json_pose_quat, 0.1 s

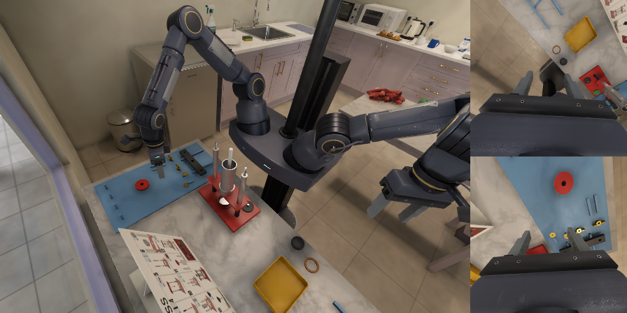R 513 -188 155, 0 0 -100, -39 -92 0, 75. L 253 441 365, 0 0 -100, 65 -76 0, 63. Base. Camera 713 362 762, -53 -48 -70, -73 67 9
{"right": {"position": [0.513, -0.188, 0.155], "rotation": [0.001, 0.980, -0.198, -0.001], "gripper": 0.075}, "left": {"position": [0.253, 0.441, 0.365], "rotation": [0.000, -0.939, -0.345, 0.000], "gripper": 0.063}, "base": [0.000, 0.000, 0.000]}

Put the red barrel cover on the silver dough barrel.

{"right": {"position": [0.534, -0.218, 0.120], "rotation": [-0.003, 0.982, -0.189, 0.003]}}
